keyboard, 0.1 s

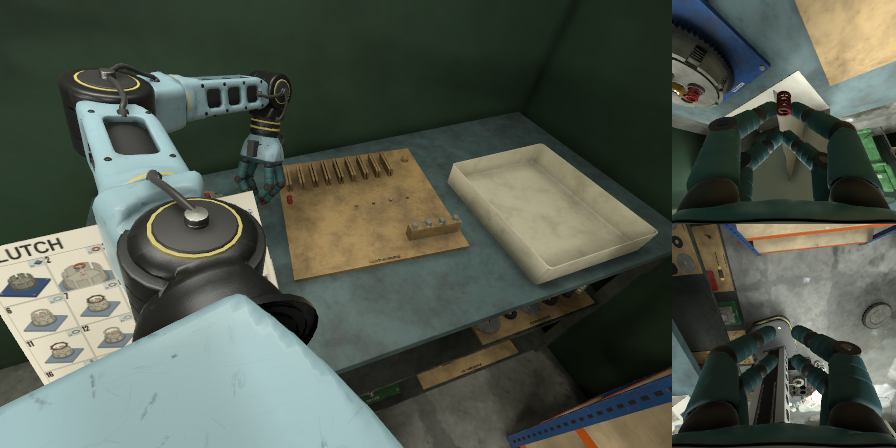R 461 364 -100, 0 100 0, 25 0 -97, 15, tips 19 -16 131, 19 15 131, -19 16 131, -19 -16 131. L -171 481 500, -18 85 -49, 94 -1 -35, 9, tips 18 12 130, 19 -13 131, -19 -7 131, -19 4 131. Base. Head 58 49. Camera 638, 0 75 66, 100 0 0

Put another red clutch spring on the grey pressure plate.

L> a25 w1 e1 x9
